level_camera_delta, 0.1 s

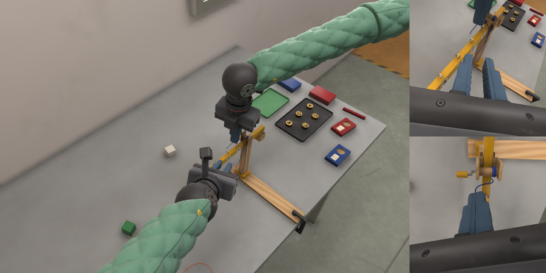R 84 726 645, 0 100 1, 86 0 -51, 0. L 48 715 536, 32 47 82, 93 0 -36, 16. Camera 939, 0 74 67, 100 0 0

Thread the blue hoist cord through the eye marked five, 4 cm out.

R504501494506508497500 L500500500
